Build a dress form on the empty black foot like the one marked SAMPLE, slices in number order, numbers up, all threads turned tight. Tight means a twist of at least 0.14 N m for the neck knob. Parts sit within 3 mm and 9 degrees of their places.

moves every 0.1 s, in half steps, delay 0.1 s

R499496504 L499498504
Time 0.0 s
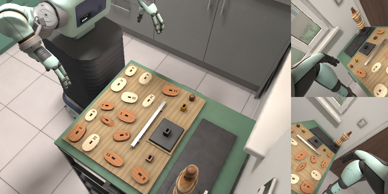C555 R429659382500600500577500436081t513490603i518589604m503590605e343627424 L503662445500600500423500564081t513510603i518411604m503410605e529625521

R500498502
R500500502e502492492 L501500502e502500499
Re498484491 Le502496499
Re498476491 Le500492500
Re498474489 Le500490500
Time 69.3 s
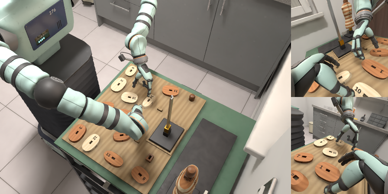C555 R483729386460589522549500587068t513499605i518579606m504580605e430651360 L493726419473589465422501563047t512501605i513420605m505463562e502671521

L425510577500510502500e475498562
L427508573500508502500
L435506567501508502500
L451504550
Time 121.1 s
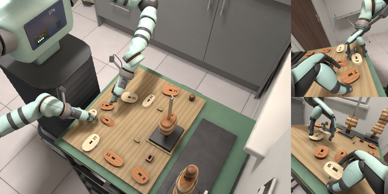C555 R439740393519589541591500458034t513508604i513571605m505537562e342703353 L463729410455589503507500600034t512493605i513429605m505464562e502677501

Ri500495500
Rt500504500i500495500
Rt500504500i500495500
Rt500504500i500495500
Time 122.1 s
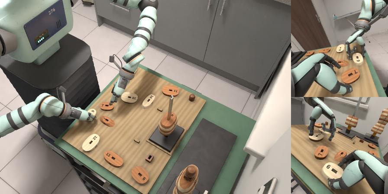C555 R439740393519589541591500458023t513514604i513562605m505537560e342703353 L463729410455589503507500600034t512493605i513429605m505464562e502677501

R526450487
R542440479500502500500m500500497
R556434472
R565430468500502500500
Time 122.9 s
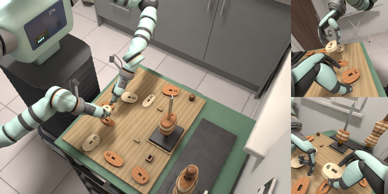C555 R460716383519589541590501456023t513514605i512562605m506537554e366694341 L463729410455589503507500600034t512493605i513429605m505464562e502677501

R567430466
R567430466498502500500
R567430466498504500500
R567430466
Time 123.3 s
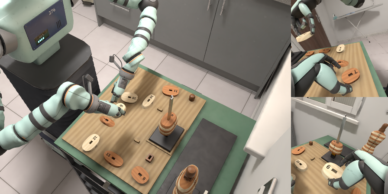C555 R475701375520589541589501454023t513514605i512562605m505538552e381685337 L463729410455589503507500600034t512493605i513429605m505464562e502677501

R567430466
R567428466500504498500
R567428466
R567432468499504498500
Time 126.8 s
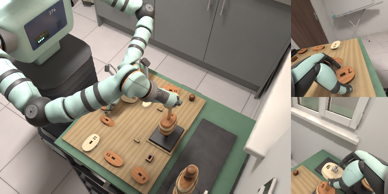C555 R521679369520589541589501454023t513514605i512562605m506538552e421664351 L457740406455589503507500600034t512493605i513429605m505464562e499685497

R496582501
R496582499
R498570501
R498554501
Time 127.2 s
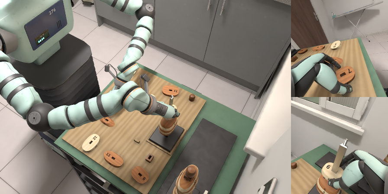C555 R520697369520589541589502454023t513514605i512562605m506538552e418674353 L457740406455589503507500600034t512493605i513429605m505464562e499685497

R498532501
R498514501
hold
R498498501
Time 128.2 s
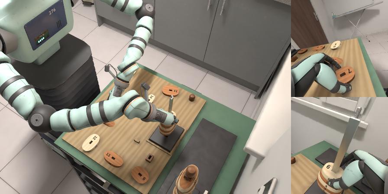C555 R521706369520589541589501454025t512513605i512563605m506538552e417678354 L457740406455589503507500600028t512489605i513433605m505464562e499685497

Rt500498500i500502500 Lt500496500i500505500
Rt500498500i500503500 Li500505500
Rt500492500i500510500m500499504 Lt500498500i500502500
Rt500490500i500512500m500498506 Lt501492499i501508499m500500499
Rm500499507 Lt501485497i501514497m500500497
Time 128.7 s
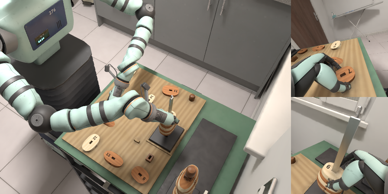C555 R521706369520589541589501454033t512508605i512570605m506537554e417678354 L457740406455589503507500600025t512487605i513436605m505464562e499685497

Rt500496500m500500506 Lt501483497i502516497
Lt501482496i502517496m500500497
Rm500500503 Lm500500497
R495496497 L500492502
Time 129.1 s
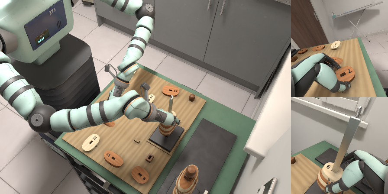C555 R521706369520589541589501454043t512502605i512577605m506537561e417678354 L457740406455589503507500600022t513485604i513437605m505464559e499685497

R490494489 L500484502m500500497
R480488481 L509468498500496500500
R468482468500502500500 L524452493500488500500
R458482461500508500500 L539442491500482500500m500500498
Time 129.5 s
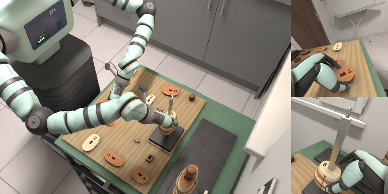C555 R518705366520589541588501453042t512502605i512577605m505536562e415678352 L459735406455589502505500600022t513485604i513437605m505464556e500683497

R449488461500514500500 L555434486500476500500
R446498467500520500500 L565430484500470500500
R445510471500528500500 L568430483500468500500m500499499
R447516473500532500500 L568430483500470500500
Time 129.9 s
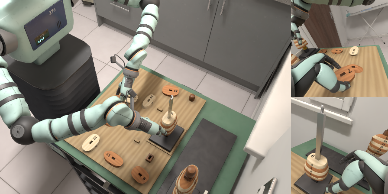C555 R507704358526589538582501442042t512502605i512577605m505536562e405680345 L472721402455589493485500599022t513485604i513437605m505464554e504674500

R448518476500532500500 L570430483500470500500
R448518476500532502500 L570430483500468500500
R448520476500534502500 L570430483500468498500
R452518478500532500500 L568430483500470498500
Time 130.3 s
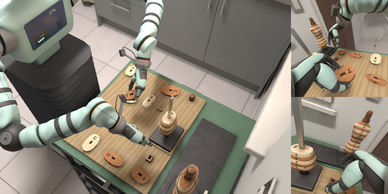C555 R496709351534589530564501423042t512502605i512577605m505536562e395685342 L488706398458589483461500592023t513485604i513437605m505463553e506664501

R456516479498530500500 L568430483498470500500
R463514483498524501500 L570430483498468500500
R474508490500516502500 L569430485500468498500
R485504494500510500500 L567430485500468498500
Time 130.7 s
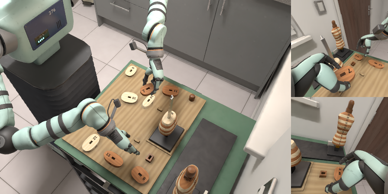C555 R487712346540589522547500412042t512502605i512577605m505536562e387689342 L505691394463589473441500580023t513485604i513437605m505463553e508655500

L568430483500468500500
L566430481500470500500
L562432480500472498500
R498496501 L551440475500476498500
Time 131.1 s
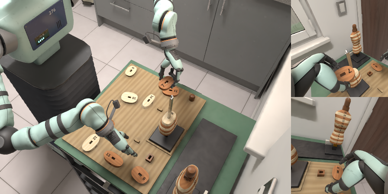C555 R486713346541589520544500410042t512502605i512577605m505536562e386690342 L520676389470589466424499564023t513485604i513437605m505463553e508646495

L536452469499482498500
L521466470499490498500
L507478477
L499488485
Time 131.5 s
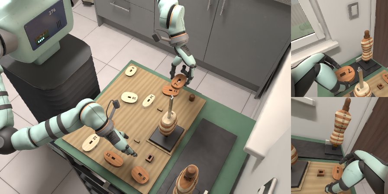C555 R486713346541589520545500410042t512502605i512577605m505536562e386690342 L528667383474589462417499556023t513485604i513437605m505463553e506640486

hold
hold
hold
hold
L492498492500498500500
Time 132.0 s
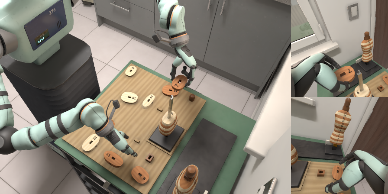C555 R486713346541589520545500411042t512502605i512577605m505536562e386690342 L528666381475589462417500556023t513485604i513437605m505463553e506639484

L486498482
L480498473
L473498467500498500500
L474502469
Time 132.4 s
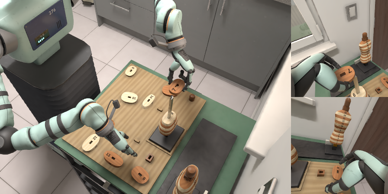C555 R486713346541589520545500410042t512502605i512577605m505536562e386690342 L525666376475589462416500555023t513485604i513437605m505463553e505639480

L481508477
L489514487
L495520497
L498528501e500512498
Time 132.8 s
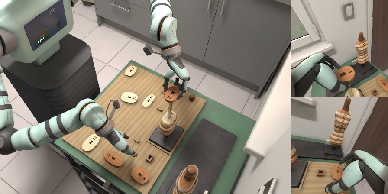C555 R486713346541589520545500411042t512502605i512577605m505536562e386690342 L522669371475589462416500554023t513485604i513437605m505463553e504640475

L497538503
L499552504
L500568502
L498582501
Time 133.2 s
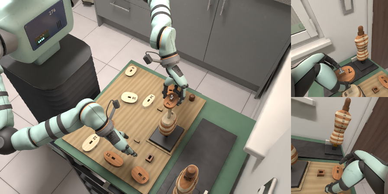C555 R486713346541589520545500411042t512502605i512577605m505536562e386690342 L522680371475589462416500554023t513485604i513437605m505463553e504644476

L498588501
L497580503
L497566503
L499542504
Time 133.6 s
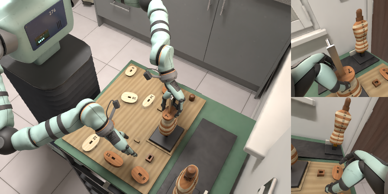C555 R486713346541589520545500411042t512502605i512577605m505536562e386690342 L521699371475589462416499554023t512485604i513437605m505463553e504655475

L498518501
L498504501
Lt502484497m500499499
hold
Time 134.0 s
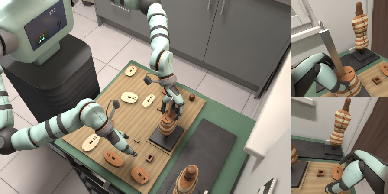C555 R486713346541589520545500411042t512502605i512577605m505536562e386690342 L521703371475589462416500554023t512485604i513437605m505463553e503659475

hold
R500500500500506500500 L498498501t501492499i501509499
R500502498500512500500 Lt499500500i500499500m500501501
R502506499500522500500 Lt500501500
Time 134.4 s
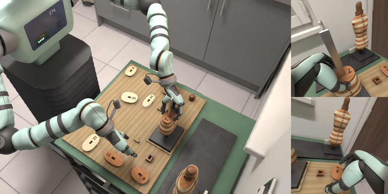C555 R486713345541589519542500409042t512502605i512577605m505536562e386691342 L521703371475589462416500554024t513486604i513437605m505462553e503659475

R503510497500530500500 Lt500501500i500498500
R503512495500534500500 Lt500502500i500498500
R504514493498538500500e532514528 L499498504t500503500i500498500
R506514493498538500500e536512531 L504494511t500508500i500492500m500500503
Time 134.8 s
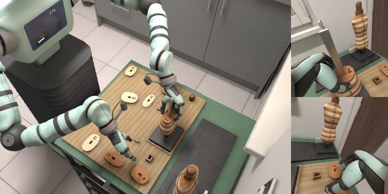C555 R487717344544589510520501402042t512502605i512577605m505536562e391694346 L521704371475589462416500554027t513488604i513434605m505463553e503659475

R505514495500538502500e539514534 L509488523m500500505
R505514497500538502500 L512484544m500501506
R505514495498538500500 L512484564m500500505e517486557
R505512495498538500500e539520552 L496492579m500500504
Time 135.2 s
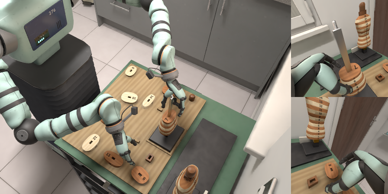C555 R489721341545589496490501400042t512502605i512577605m505536562e398698354 L524702378476589462416500554037t513495604i513427605m505463559e505658480

R506512493498538500500e542524565 L478504587
R505516495498538500500e543516563 L462518592m500500502
R503516495498538500500 L452528591502502500500
R504514493500538500500 L448532591
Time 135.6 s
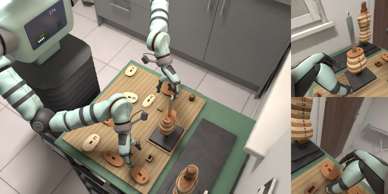C555 R490724339542589483462500407042t512502605i512577605m505536562e407702366 L518704397476589461416501554038t513495604i513427605m505463562e508656499

R504514491500538500500 L448532591500504500500
R506512491498536500500 L450532593
R506510493498534500500e545474537 L450532593501502502500
R501508494500526500500e538480540 L448532591501502502500
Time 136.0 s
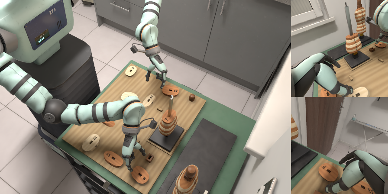C555 R492728337535589472437500422042t512502605i512577605m505536562e416699374 L508712418476589462417501555038t513495604i513427605m505463562e505659518

R499504498500516500500e524486528 L448532591
R498500500 L448532591502502500500
L446532590
L448532591500504500500
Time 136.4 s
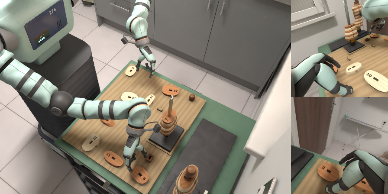C555 R492729336532589468430500429042t512502605i512577605m505536562e421696380 L497719438475589462417501556038t513495604i513427605m505463562e498659536

L448532589
L451532585501502502500
L455528578
L466520560e472476531
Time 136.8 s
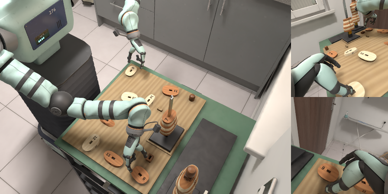C555 R492729336532589468430500429042t512502605i512577605m505536562e421696380 L486727457474589463418500557038t513495604i513427605m505463562e488656552

L477512538500502500500
L488504518
hold
hold
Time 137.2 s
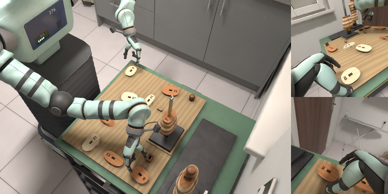C555 R492729336532589468430500429042t512502605i512577605m505536562e421696380 L482729465474589463419500558038t513495604i513427605m505463562e483652557

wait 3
L496498499
hold
hold
L498496500
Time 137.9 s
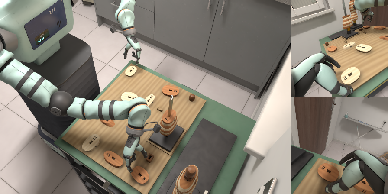C555 R492729336532589468430500429042t512502605i512577605m505536562e421696380 L482729465474589463419500558038t513495604i513427605m505463562e483652557

hold
L497500495
L496508489
L496518481
L499530471
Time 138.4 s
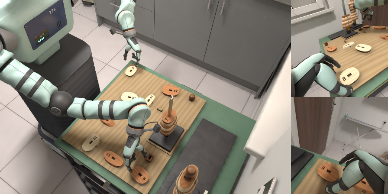C555 R492729336532589468430500429042t512502605i512577605m505536562e421696380 L482731463474589463419500558038t513495604i513427605m505463562e484654556

L499534471
L496530481
L496520491
L497512497
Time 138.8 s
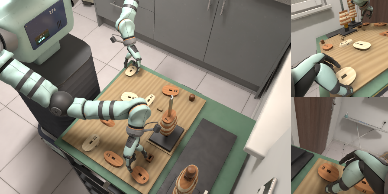C555 R492730336532589468430500429042t512502605i512577605m505536562e421696380 L482739458473589463419500558038t513495604i513427605m505463562e486665553

L498506500
hold
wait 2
Lt500495500i500505500
hold
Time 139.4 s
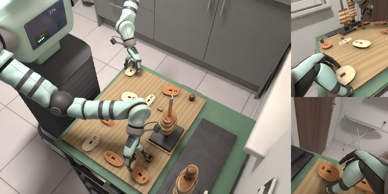C555 R492729336532589468430500429042t512502605i512577605m505536562e421696380 L482740457474589463419500558038t513495604i513427605m505463562e485667552

Lt500495500
Lt500496500i500505500
Lt500496500i500505500
Lt500496500
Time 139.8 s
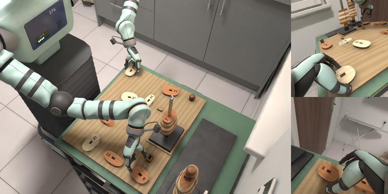C555 R492729336532589468430500429042t512502605i512577605m505536562e421696380 L482740457474589463419500558030t513490604i513432605m505463562e485667552

Lt500501500i499500500
Lt500495499i500506499m500500499
Lt501488499i501512498m500500497
Lt501483498i502517497
